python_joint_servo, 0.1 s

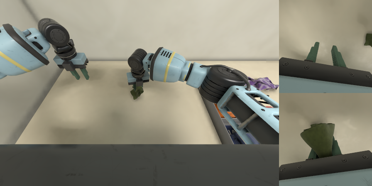R joints 98 6 -87 69 75 -85 51, 548 10 871, 5 2 -100, 22 -98 -1, 25. L joints 102 48 -74 94 83 -99 45, 531 287 984, 1 0 -100, 1 -100 0, 36. Torso joints 445. Base. Head 0 54. Camera 164 0 1349, 59 0 -81, 0 -100 0
right.servo_j([1.716, 0.100, -1.518, 1.211, 1.305, -1.478, 0.891])
right.gripper.move(0.025)
left.servo_j([1.777, 0.835, -1.285, 1.645, 1.453, -1.729, 0.791])
left.gripper.move(0.036)
torso.move(0.445)
base.move(0.000, 0.000, 0.000)
head.move(0.000, 0.940)

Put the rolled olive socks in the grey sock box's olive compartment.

right.servo_j([1.766, 0.180, -1.510, 1.275, 1.346, -1.506, 0.921])
right.gripper.move(0.024)
left.servo_j([1.775, 0.835, -1.286, 1.645, 1.452, -1.728, 0.791])
